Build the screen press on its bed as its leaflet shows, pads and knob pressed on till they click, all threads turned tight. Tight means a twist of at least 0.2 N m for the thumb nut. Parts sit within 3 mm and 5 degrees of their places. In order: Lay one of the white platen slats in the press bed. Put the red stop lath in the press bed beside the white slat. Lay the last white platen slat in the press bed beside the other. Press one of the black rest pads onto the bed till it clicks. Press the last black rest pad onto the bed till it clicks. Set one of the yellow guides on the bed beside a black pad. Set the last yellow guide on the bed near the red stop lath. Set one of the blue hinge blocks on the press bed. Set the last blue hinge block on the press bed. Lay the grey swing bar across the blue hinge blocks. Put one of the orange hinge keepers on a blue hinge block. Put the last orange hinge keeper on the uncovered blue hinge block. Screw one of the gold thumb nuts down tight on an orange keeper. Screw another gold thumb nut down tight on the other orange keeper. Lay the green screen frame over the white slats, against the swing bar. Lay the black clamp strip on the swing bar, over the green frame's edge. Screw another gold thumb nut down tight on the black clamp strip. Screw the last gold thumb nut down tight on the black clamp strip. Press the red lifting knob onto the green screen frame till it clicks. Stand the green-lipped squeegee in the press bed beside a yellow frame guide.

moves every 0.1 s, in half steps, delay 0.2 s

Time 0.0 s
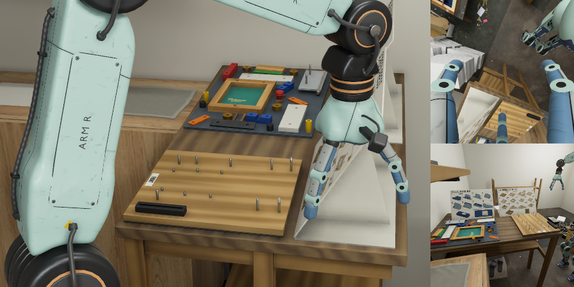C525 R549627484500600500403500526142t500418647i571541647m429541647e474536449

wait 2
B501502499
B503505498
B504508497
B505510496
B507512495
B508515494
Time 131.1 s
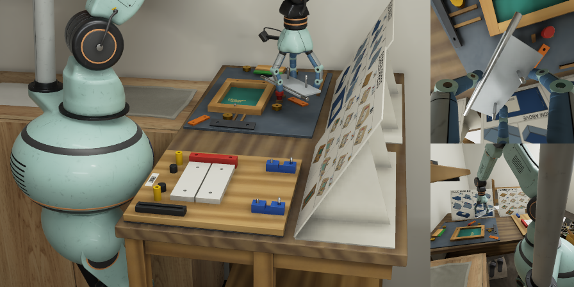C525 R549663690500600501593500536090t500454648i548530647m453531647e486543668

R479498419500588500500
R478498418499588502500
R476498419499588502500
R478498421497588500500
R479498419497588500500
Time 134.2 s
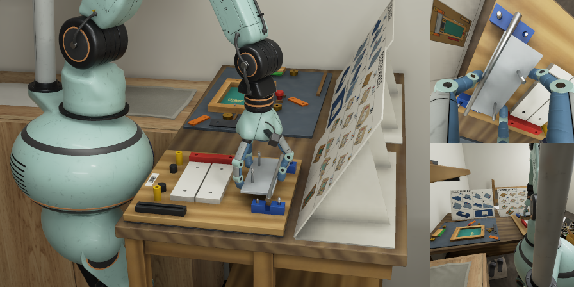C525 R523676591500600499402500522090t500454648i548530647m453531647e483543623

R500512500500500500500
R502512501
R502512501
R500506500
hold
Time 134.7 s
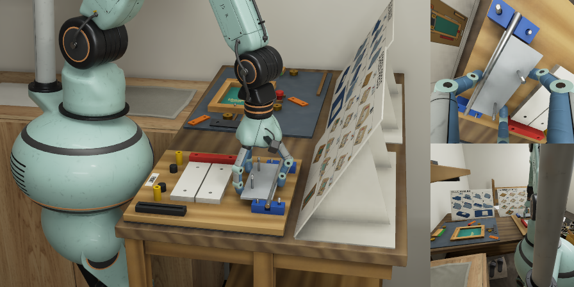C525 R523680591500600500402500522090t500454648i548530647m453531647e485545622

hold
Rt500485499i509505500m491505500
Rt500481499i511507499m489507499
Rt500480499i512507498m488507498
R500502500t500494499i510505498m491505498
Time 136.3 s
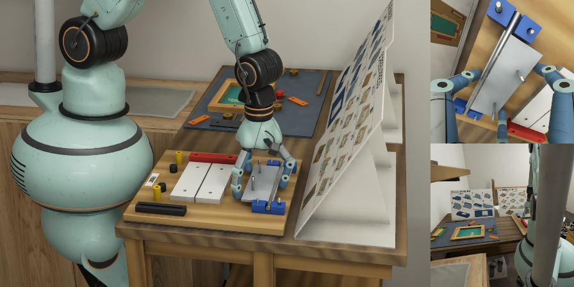C525 R522680591500600500402500522110t500450646i560535647m440535647e484545622

R499446502
R501450508500490500500
R506458519500478500500
R510474534502462501500
R512488548502448501500
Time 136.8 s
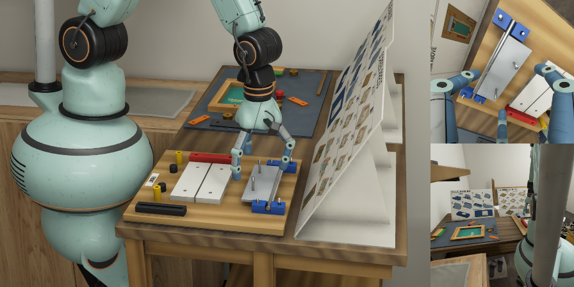C525 R523667593500600500401500516110t500449646i560535647m440535647e477538628

R513494554500442500500
R512494553500442500500
R510494541500454500500
R507496527500468500500
R505498513500484500500
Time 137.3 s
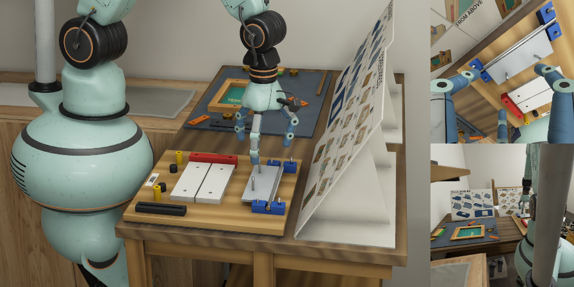C525 R526664606500600500405500468110t500449646i560535647m440535647e476536635

R502500504
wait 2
Rt500498501i501500500m499500500
Rt500490502i503502500m496502500
Rt500480502i507504500m493504500
Rt500476501i509505500m491505500
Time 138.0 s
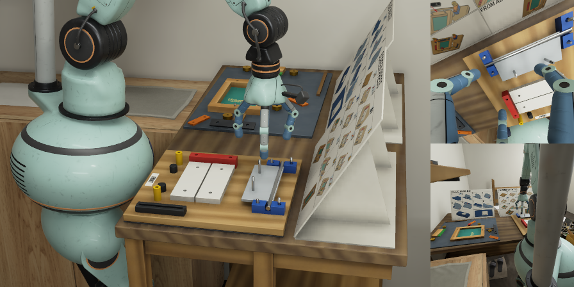C525 R527664608500600500409500458112t500448646i560535647m440535647e476536636

Rt500479499i508504500m493504500
Rt500488498
hold
hold
hold
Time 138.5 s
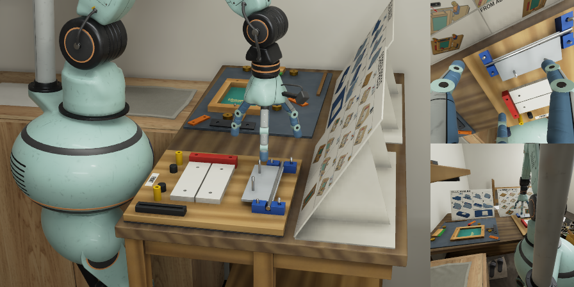C525 R527664608500600500409500458142t500419647i571541647m429541647e476536636

R501486508500494500500t500513500i489494500m510494500
R504476518502484501500t500513500
R509482536502470501500t500511499i491495499m509495499
R515492552500456500500t500506499i492495499m509495499
R520498576500438500500t500505500i491495500m510494500
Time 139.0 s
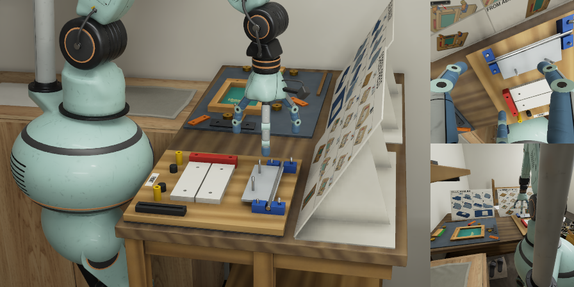C525 R528661611499600500413500451125t500430647i561535647m439535647e474534638

R523500592500424500500t500505500i490494500m510494500
R526500602502416501500t500506500i490494500m511494500
R526500605502412501500t500507500i490494500m510494500
R527500603503412500500t500508500i490494500m510494500
R529500604503412500500t500508500i490494497m510494496
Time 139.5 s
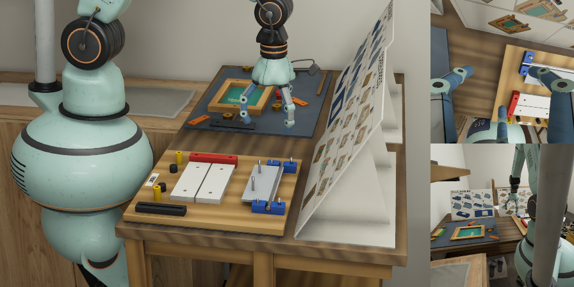C525 R534660634499600499463499407098t500439646i548528647m453527647e476534648

R528500606503412500500t500509500i490494493m510494492
R528500606503414500500t500509501i490494490m512493487
R527500607502412501500t500510499i489494489m511494490
R528500606502412501500t500512493i490495492m508495494
R528502606503412500500t500512489i497498496m503498498
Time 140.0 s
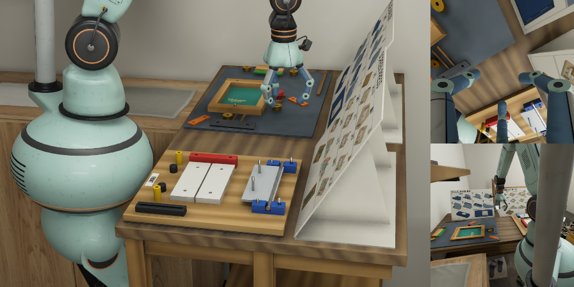C525 R541660660499600499537500407067t500451647i533519640m468518639e479537656

R528500606503412500500t500512488i498499499m502499499
R527500603500412500500t500510492i498499499
R528500606501412498500t500504501i496498499m504498499
R528500606503412500500t500494505i498499500m501500500
R527500603502412501500t500498500
